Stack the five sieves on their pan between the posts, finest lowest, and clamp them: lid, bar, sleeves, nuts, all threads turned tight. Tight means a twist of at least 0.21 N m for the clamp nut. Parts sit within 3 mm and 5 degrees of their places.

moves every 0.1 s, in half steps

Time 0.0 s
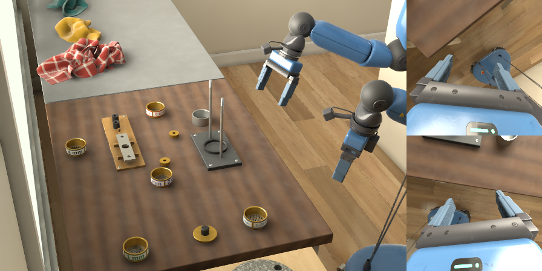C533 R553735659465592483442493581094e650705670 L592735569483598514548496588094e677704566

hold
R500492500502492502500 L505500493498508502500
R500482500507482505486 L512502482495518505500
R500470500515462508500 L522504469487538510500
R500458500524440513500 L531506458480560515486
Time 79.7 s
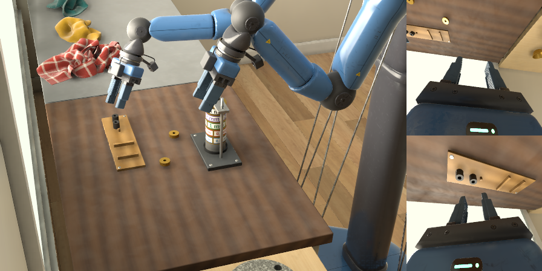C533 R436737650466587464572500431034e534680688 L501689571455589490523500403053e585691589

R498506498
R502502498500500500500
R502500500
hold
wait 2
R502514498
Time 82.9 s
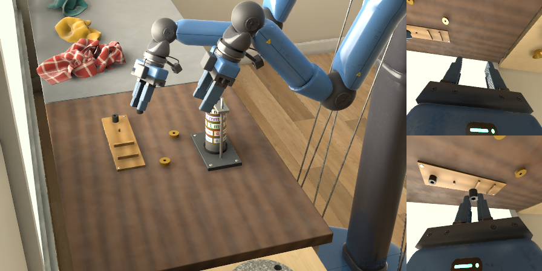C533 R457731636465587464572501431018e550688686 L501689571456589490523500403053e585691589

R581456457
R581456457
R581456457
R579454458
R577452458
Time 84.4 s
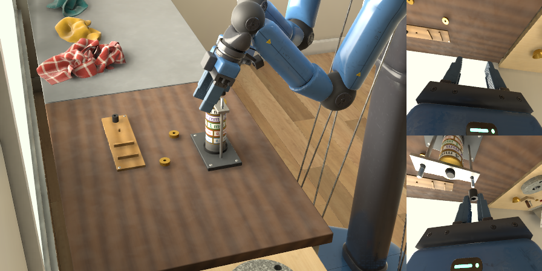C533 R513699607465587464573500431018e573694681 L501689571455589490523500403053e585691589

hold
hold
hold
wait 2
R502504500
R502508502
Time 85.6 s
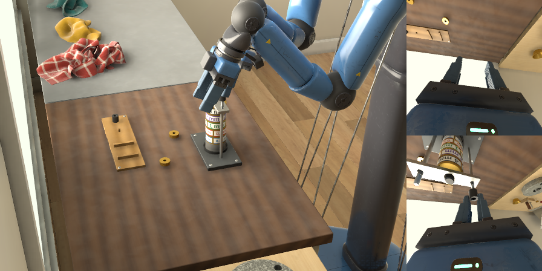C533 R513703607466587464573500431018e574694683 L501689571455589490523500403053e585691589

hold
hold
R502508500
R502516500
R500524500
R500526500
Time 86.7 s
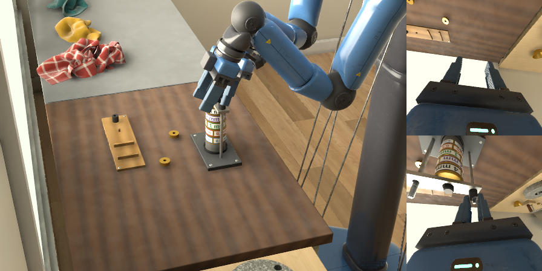C533 R513710607466587464573500431025e576695685 L501689571455589490523500403053e585691589

hold
hold
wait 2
R507486507 L495510509500504500500
R510474513 L486524518500508500500
R507466521 L478546531500518498500
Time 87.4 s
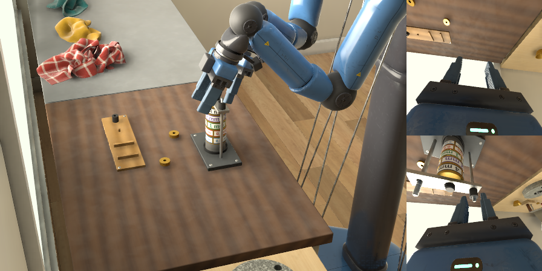C533 R514707608466587464573500431030e576695686 L499692573455589491520500402053e586691590

R496466531500502500500 L469564544502528498500
R468480546500508498500 L464576551502532500500
R441498558500512498500 L462578551500534500500
R423514560502514498500 L462576549500534502500
R417524559502516498504 L464574549502534502500
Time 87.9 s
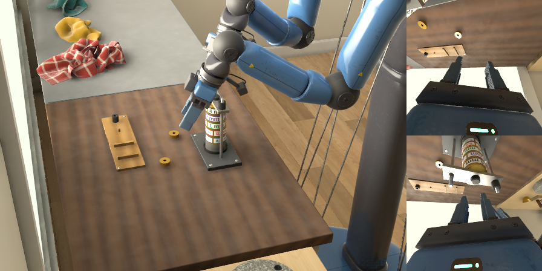C533 R504704621464587467567499426030e574695688 L490712586455589504491500400053e588692593

R416532553500516498500 L464572549502536504500
R416538549502518500500 L464570549501536506500
R415540547502518500500 L464572551501534506500
R415542545500518500500 L464572551501532506500
R415544545500518502500 L467566541501524506500
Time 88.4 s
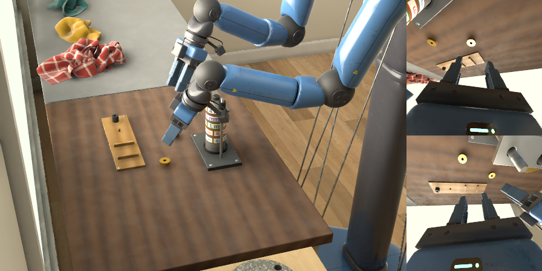C533 R480715635461588473554498416034e567694688 L480732599456588520459500409053e585691594

R415542543500518502500 L474556530501516504500
R415540543500518502500 L484538518501508504500
R415538543500518502500 L493522507
R415536545500518502500 L498510502
R415536547501516504500
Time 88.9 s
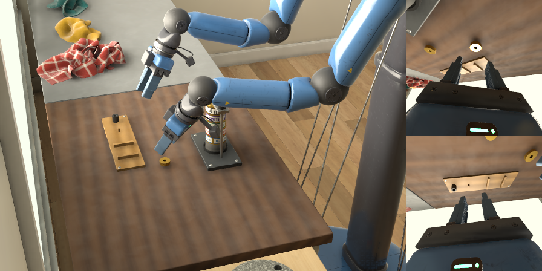C533 R456726648456588480539499408034e555690688 L476742604456587523453500412053e582690594

R415538547501516504500
R419538545500514502500
R436534534500510502500
R454532522500506502500
R475522509500504502500
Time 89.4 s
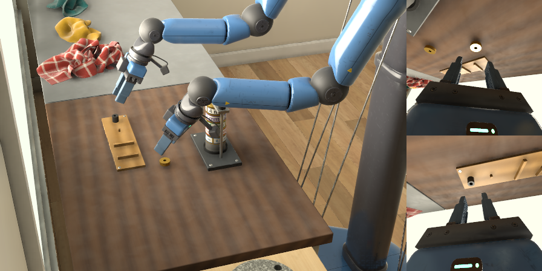C533 R437737659453587485529499404034e542684688 L476742604456587523453500412053e582690594

R492512501
R500504498
hold
hold
hold
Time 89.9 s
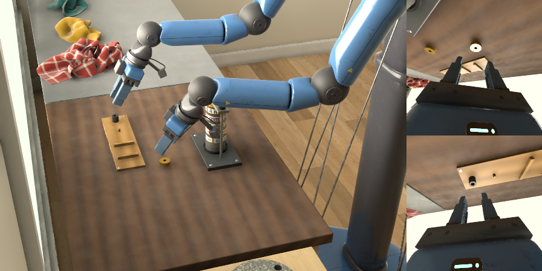C533 R436738659452587486528500404034e541684688 L476742604456587523453500412053e582690594

hold
hold
R498514498
R494530499
R488546498
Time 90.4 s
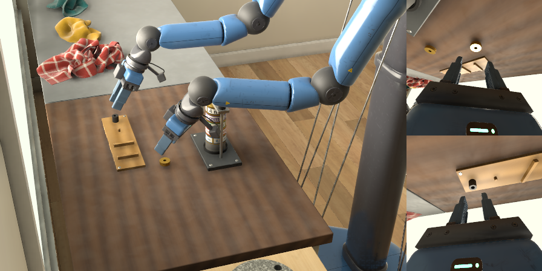C533 R435743658452587486528500404034e540683687 L476742604456587523453500412053e582690594

R485554496
R490542497
R496524499
R498510498
R500502500
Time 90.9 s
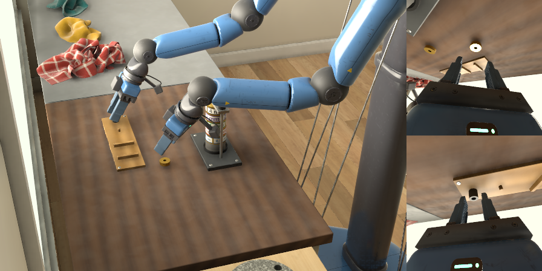C533 R433751658452587486528500404034e536680686 L476742604456587523453500412053e582690594

hold
R502498500500500502466
R500500500
R500502500
hold
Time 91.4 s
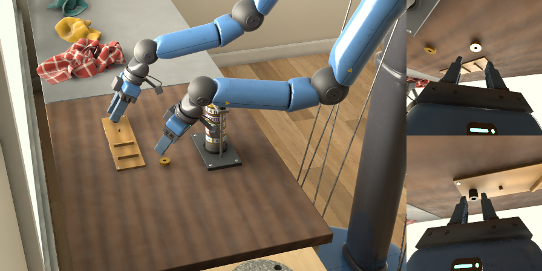C533 R433752658452586486528500404024e536680686 L476742604456587523453500412053e582690594

hold
hold
hold
hold
R500486500
R502470500
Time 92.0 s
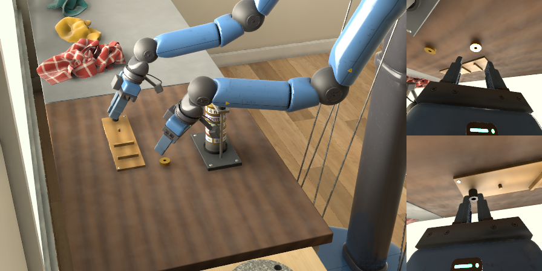C533 R433749658451586486528500404018e536681686 L476742604456587523453500412053e582690594

R517456494500498500500
R537448487500496500500
R558442480500494500500
R573442474500494498500
R583446471502492498500
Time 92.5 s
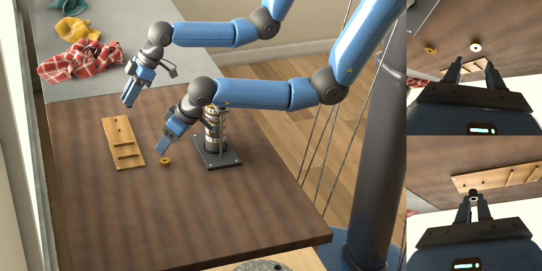C533 R445736654452586484532500405018e549688688 L476742604456587523453500412053e582690594

R583450471502490500500
R583450471500490500500
R583448469500490498500
R583448469500490498500
R583446471500490500500
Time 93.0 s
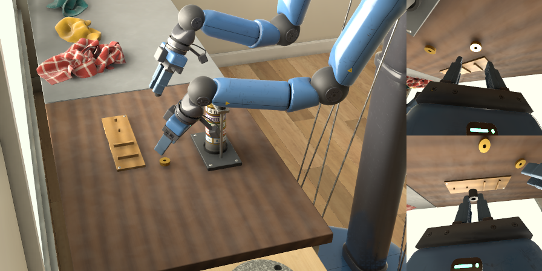C533 R470720645454587480541501409018e564693689 L476742604456587523453500412053e582690594

R583446471500490500500
R581444471500490498500
R581444469500490498500
R583446469498490500500
R585450469498492500500
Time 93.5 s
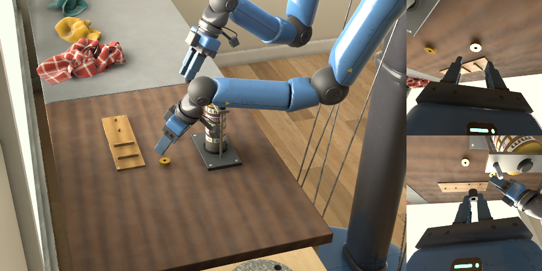C533 R492705637456586475549500413018e573695691 L476742604456587523453500412053e582690594

R581456471500492500500
R565470475500494498500
R546486482500496498500
R525498491
R510506497
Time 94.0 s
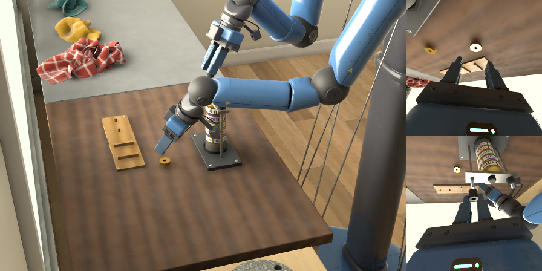C533 R506700633457587474552500415018e578696692 L476742604456587523453500412053e582690594

hold
R500502498
hold
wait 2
R500504500
R500508500
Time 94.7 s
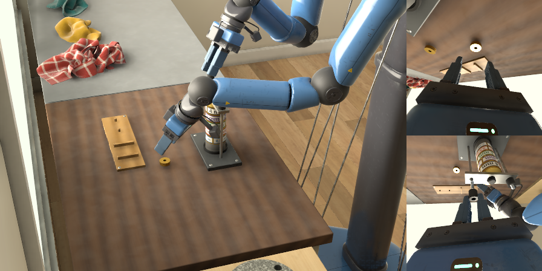C533 R506700632457587474552500415018e578696692 L476742604456587523453500412053e582690594

R500512500
R500512500
R500510500
R500506500
hold
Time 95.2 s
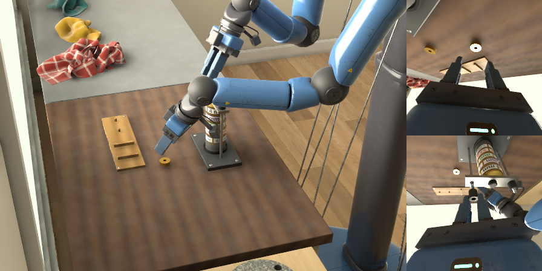C533 R506704632457587474552500415018e580696693 L476742604456587523453500412053e582690594

hold
hold
R500508500
R502516500
R502524500
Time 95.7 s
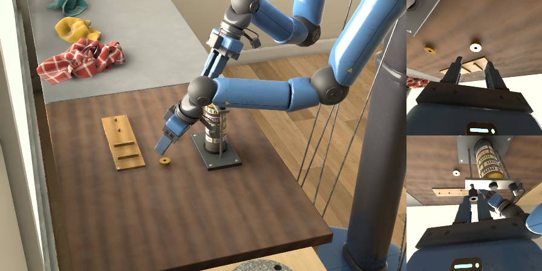C533 R506706632457587474552500415018e580696694 L476742604456587523453500412053e582690594

R500526500
R500520500
R500512500500500500511
R500506500
hold
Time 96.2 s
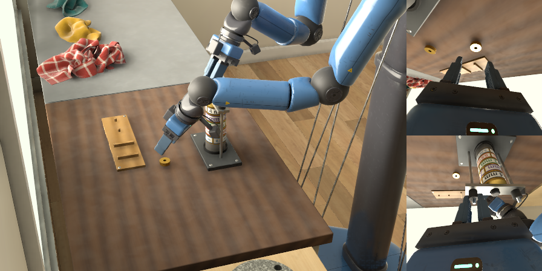C533 R506710632457587474552500415022e582697696 L476742604456587523453500412053e582690594

hold
hold
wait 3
L500514500
L496532502502502498500
L493548505
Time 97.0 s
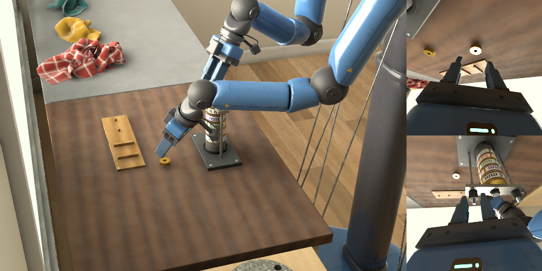C533 R506710632457587474552500415029e582697696 L476746604457587524452500412053e581689594

L491554505500500500460
L493546505500500500460
L494526503500500500460
L498510502500500502460
L502502502500500500465
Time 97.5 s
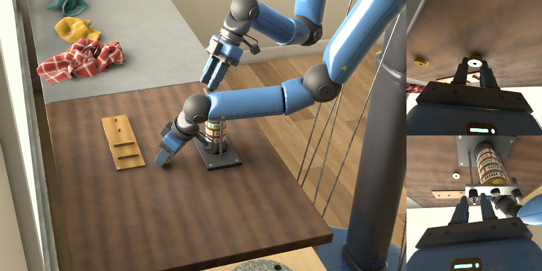C533 R505710632457587474552500415029e582697696 L474755605456587524452501412029e577688594

hold
hold
hold
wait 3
R507486505 L500486500
R513472510 L502468500
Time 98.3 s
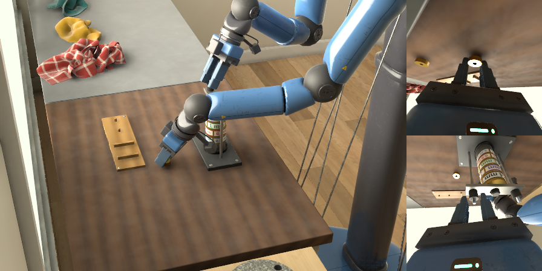C533 R506710632458587474552500415029e582697696 L474755605457587524452501412028e578688595

R512466519498498498500 L514444498498496500500
R504468530498496496524 L530426494498492500500
R482484547495490491500 L544416494500488500500
R459508556490482485500 L550414496500484498500
R440538550490480485500 L551414502500480498500
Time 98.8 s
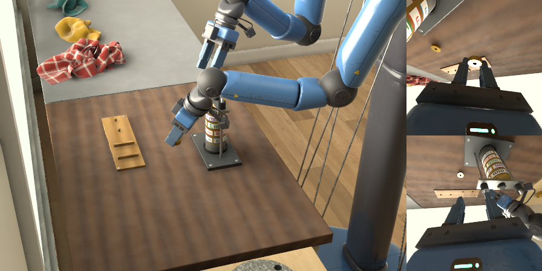C533 R505704641464588468557494418046e580697696 L482737604455587520459500409028e588692595

R430560533493482489500 L547414506500478498500
R431574511499486496500 L545414508500478498500
R438582492506488501500 L546412510500478498500
R449588476511488507500 L554416511500474500500
R460590471515490510500 L562420512500472502500
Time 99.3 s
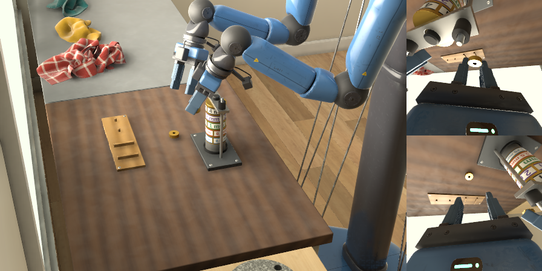C533 R485725645475589463570490429053e572695694 L496711606452588509482500402028e596694597

R474582473513494510500 L570434511500472502500
R483568478509496509500 L572450509500472502500
R492548487507498505500 L557476505500480500500
R497530492 L534498502502490500500
R498514496 L514508500
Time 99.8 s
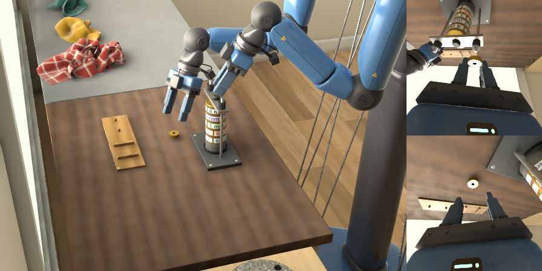C533 R481742640471591469573500431053e570695692 L512701608450587499502500400028e605696598

L504510499500498500500
hold
hold
hold
hold
hold
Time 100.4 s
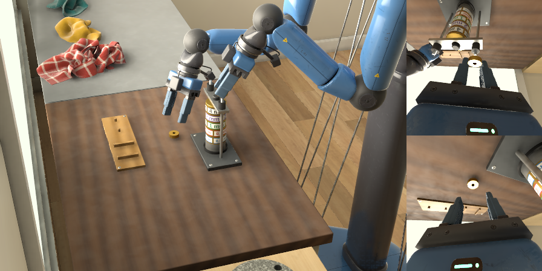C533 R481742640471591469573500431053e570695692 L513702608450587499503500400028e607696598

L500504502
L499510504
L500516502
L500516500
L502514500
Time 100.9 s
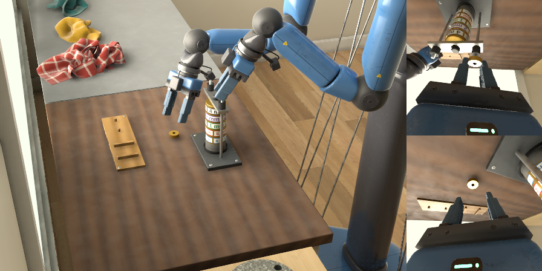C533 R481742640471591469573500431053e570695692 L513705608450587499503500400028e608696598

L500512500
hold
hold
R498516498 L498504502500500500510
R497532494
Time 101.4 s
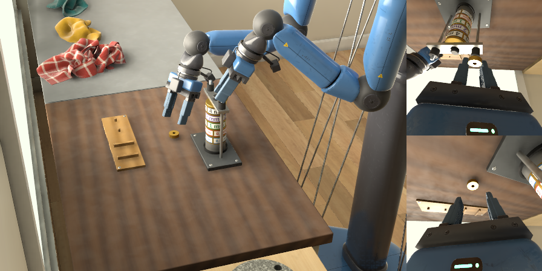C533 R481744639471591469573500431053e570695692 L513706608450587499503500400028e609696598

R495548493
R491556493500498500460
R493546495500498500460 L498502500
R496528497500500502460 L500498500
R500512500
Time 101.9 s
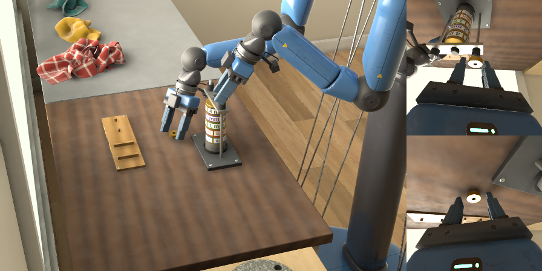C533 R479756638471590469573500432053e568694691 L512706608450587499503500400038e609696598

hold
hold
hold
R500500500
R500500500500500498460
